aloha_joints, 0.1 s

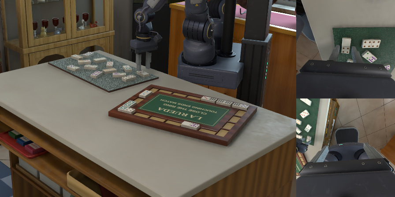R joints -52 16 -2 91 -12 89 52, 309 3 316, 0 0 -100, 0 -100 0, 110. L joints 80 6 56 137 -40 38 154, 258 328 47, 0 0 -100, 55 84 0, 37. Torso joints 482. Base. Camera -447 2178 713, 32 -87 -38, -93 -35 3
[1.395, 0.108, 0.979, 2.388, -0.703, 0.665, 2.691, 0.33, -0.913, 0.277, -0.034, 1.580, -0.211, 1.560, 0.910, 1.00, 0.482, 0.000, 0.000, 0.000]

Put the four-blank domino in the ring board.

[1.387, 0.121, 0.974, 2.387, -0.722, 0.664, 2.711, 0.33, -0.913, 0.278, -0.034, 1.579, -0.211, 1.560, 0.910, 1.00, 0.482, 0.000, 0.000, 0.000]
